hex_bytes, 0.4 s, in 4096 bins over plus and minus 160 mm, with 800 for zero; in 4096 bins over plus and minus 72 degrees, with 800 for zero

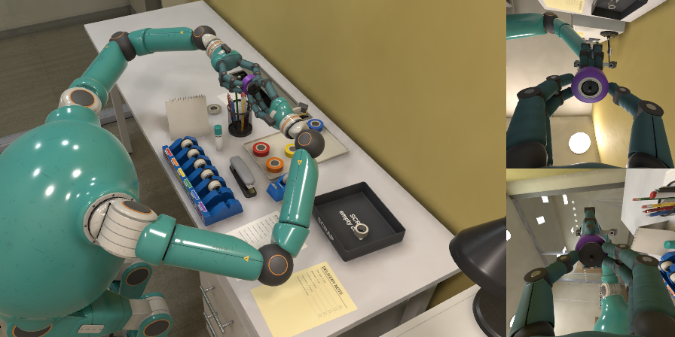R 6 695 1068, -55 -12 83, -8 99 9, 32, tips 0 -25 146, 12 24 146, -12 24 146. L -15 692 1098, 56 14 -82, 82 3 57, 46, tips 0 32 145, 12 -31 147, -12 -31 147. Base. Camera 985, 0 68 74, 100 0 0

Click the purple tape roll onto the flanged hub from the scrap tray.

800800800800800800B5080077B818800878817800878816800800800800800800C458006776F2800946758800942759800800800
